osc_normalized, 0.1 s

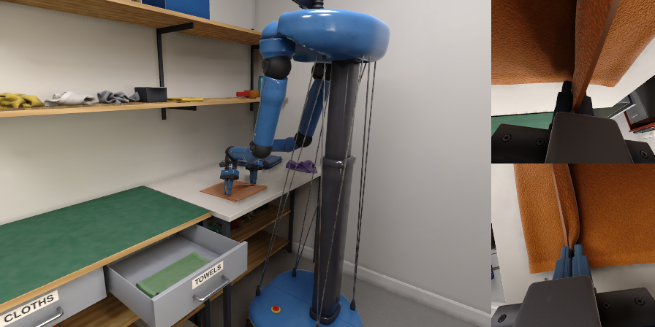R 421 -96 831, -24 41 -88, 97 4 -24, 6. L 408 147 834, -23 45 -86, -97 -4 24, 7. Base. Camera -585 1248 1383, 60 -76 -25, -78 -62 1

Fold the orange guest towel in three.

[0.000, 0.000, 0.000, 0.000, 0.000, 0.000, 0.54, 0.000, 0.000, 0.000, 0.000, 0.000, 0.000, 0.53, 0.000, 0.000, 0.000]
